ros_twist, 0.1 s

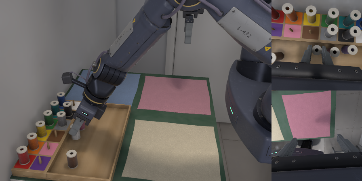R 315 -202 221, 0 0 -100, 0 -100 0, 110. L 627 150 43, 50 0 -87, 0 -100 0, 25. Base. Camera 365 810 570, 11 -86 -50, -99 -13 1

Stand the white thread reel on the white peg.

right_twist: {linear: {x: 0.000, y: 0.000, z: 0.000}, angular: {x: 0.00, y: 0.00, z: 0.00}}
right_gripper: {position: 0.110}
left_twist: {linear: {x: -0.005, y: 0.004, z: 0.150}, angular: {x: 0.00, y: 0.00, z: 0.00}}
left_gripper: {position: 0.023}
cmd_vel: {linear: {x: 0.000, y: 0.000}, angular: {z: 0.00}}
